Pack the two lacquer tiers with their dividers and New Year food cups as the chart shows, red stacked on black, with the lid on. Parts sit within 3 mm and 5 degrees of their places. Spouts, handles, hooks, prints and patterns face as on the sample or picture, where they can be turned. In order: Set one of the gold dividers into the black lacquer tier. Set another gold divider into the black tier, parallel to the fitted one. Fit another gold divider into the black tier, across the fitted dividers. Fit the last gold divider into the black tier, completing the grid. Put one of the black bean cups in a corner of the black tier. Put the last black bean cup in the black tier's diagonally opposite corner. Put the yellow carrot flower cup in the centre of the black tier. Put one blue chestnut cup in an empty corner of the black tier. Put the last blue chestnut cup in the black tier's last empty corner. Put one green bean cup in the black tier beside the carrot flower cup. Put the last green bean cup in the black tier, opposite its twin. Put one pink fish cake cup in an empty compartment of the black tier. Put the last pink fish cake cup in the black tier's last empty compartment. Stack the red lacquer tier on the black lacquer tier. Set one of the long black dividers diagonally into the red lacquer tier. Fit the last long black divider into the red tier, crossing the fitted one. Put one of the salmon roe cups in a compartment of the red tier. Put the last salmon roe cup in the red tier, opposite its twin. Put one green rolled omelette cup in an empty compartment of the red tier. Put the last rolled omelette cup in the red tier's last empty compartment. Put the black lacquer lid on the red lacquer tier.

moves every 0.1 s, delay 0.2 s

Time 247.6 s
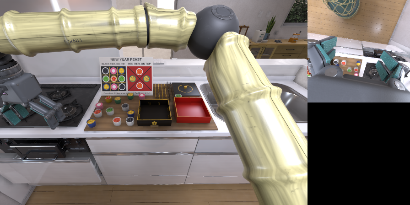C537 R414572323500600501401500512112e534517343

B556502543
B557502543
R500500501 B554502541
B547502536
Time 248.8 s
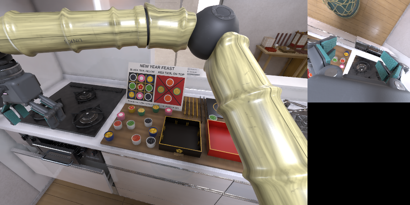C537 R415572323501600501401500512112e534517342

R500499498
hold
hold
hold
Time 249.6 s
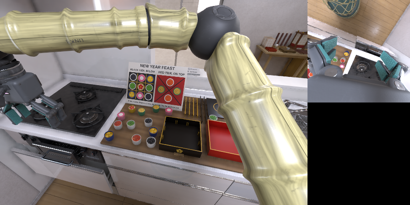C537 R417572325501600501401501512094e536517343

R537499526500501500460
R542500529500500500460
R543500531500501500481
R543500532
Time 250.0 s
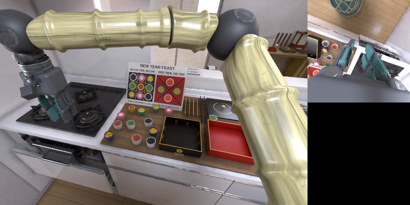C537 R432572336500600501401500512017e552519345

R543500532
R542500531
R543500531500501499500
R542500531
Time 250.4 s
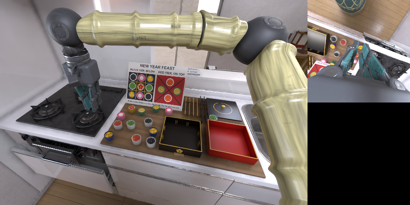C537 R450572350500600500401500513014e571523346

R542500532
R542500531500501500500
R543500531
R543500531500501499500
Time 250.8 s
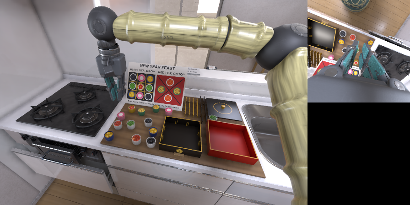C537 R469572364500600500401500515014e588527344

R542500531
R542500531
R542500531500501500500
R542500531e525511493
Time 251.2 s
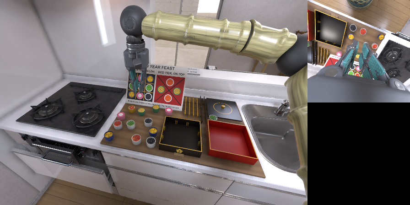C537 R486572376500600500401500515014e599530342

R542500531e523511493
R542500532e521508493
R542500532501501499500e520507492
R542500530
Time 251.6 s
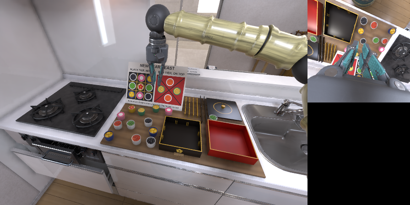C537 R507572392500600499401500516014e613535338

R543502531500501499500
R542505532500501500500
R540510531
R540514530
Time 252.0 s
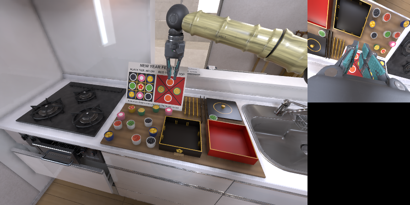C537 R523573404500600499402500518014e619537335

R539519529501501499500
R536524527
R532531524500501500500
R529536522500501500500
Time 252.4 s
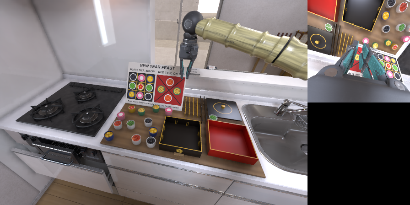C537 R543581419500600499402500519014e625544333

R525541519501501499500e508524501
R521546515
R515550511501501500500
R511551509
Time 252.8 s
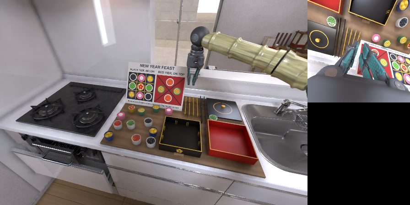C537 R553596427500600499402500520014e628551333

R507552506500501500500
R504551503
R501546501
R500539499e501521502
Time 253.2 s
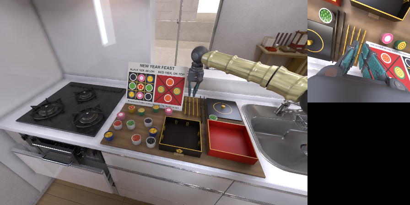C537 R558619430500600499402500521014e630561334

R500526500
R499517499
R499507500
hold
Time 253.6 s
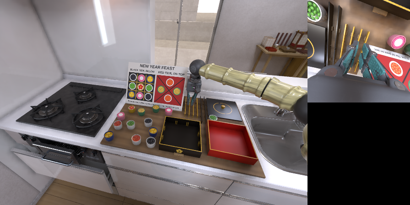C537 R558635431500600499402500521014e631570334

hold
hold
R501504501
R503508503
R504514505
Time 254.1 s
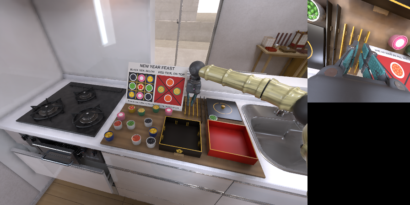C537 R558636431500600499402500521014e631571334

R504518507501500500500
R502521504
R500520501
R500518500
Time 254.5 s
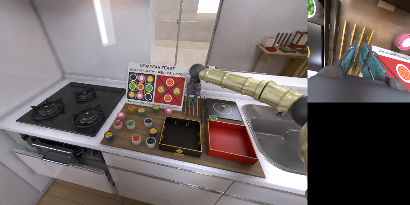C537 R560642433500600500402500521014e630573335

R500515500
R500511500
R500507500
hold
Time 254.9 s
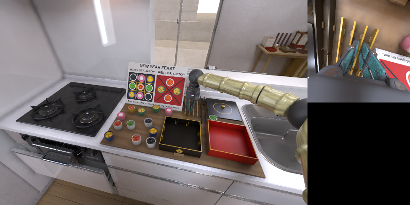C537 R560650433500600500402500521014e630577335

hold
R499500499500500500486
hold
R500500500
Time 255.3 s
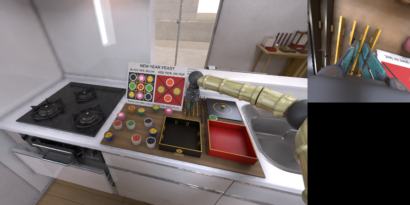C537 R560652433500600500402500521014e630578335

hold
hold
hold
R500494500
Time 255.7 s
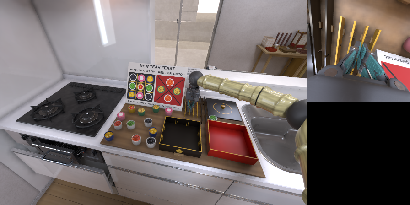C537 R560652433500600500402500521003e630578335

R500488500500501500500
R499481499500505500500
R499477498500509499500e502491498
R497474496501513499500e502491499
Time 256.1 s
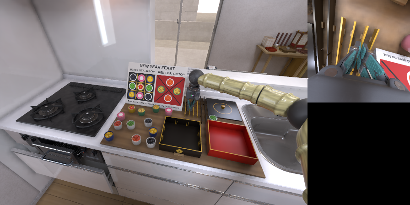C537 R560647433500600500403500524003e630576335

R495475493501516500500
R493477490500518500500
R492480488500518500500
R490482487500518499500
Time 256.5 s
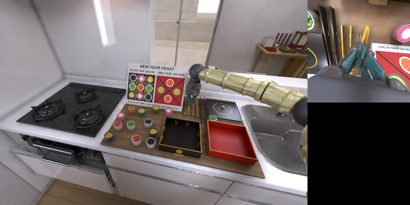C537 R559638430501600501411500546003e632572334

R490486484500518499500
R488489482500518500500
R487490481500517500500
R486492479500517500500
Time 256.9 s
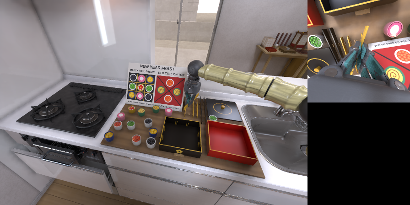C537 R554631424502600502427500569003e634567332

R485495478500518499500
R484497477500518499500
R484498476500518500500
R484499476500518500500e502500498
